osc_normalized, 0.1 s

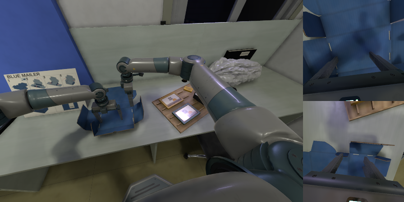R 651 -69 99, -1 0 -100, -98 18 1, 85. L 599 98 15, 0 0 -100, -17 -99 0, 128. Base. Head -20 46. Camera 128 -28 611, 65 -24 -72, -34 -94 0

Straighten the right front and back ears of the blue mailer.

[0.014, -0.002, -0.099, 0.000, 0.000, 0.000, -0.32, 0.000, 0.000, 0.000, 0.000, 0.000, 0.000, -1.00, 0.000, 0.000, 0.000, 0.000, 0.000]
